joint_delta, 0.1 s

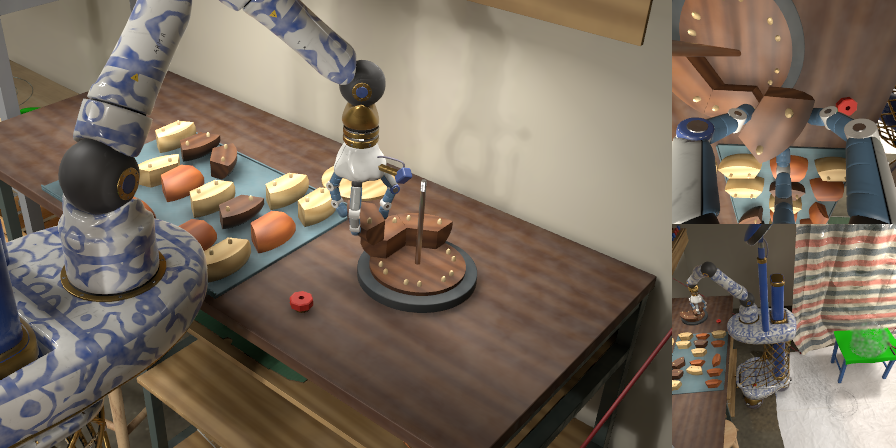R joints -16 35 -48 111 35 48 156, 469 -157 132, 0 -1 -100, -90 44 0, 60, tips 0 -45 147, 31 18 146, -29 16 145. Torso joints 578. Base. Camera -479 -956 918, 62 56 -54, 67 -74 1

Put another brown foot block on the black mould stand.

R540516503486512505485484t500520496i493485496m502489497 B500500500
